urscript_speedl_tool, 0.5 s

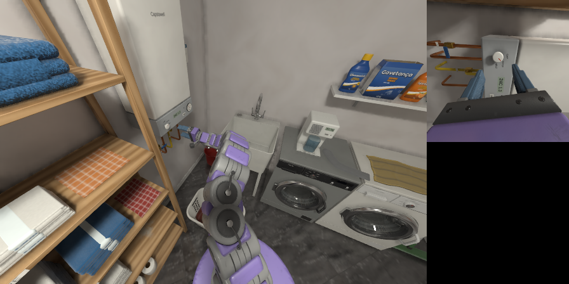R -204 552 735, -90 0 43, -10 -97 -21, 60. Base. Camera 1812, 0 66 75, 100 0 0

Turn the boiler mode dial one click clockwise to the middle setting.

speedl(in_tool([0.000, 0.000, -0.004, 0.00, 0.00, 0.00]), a=5)
rq_move(91)
set_base([0.000, 0.000, 0.000])
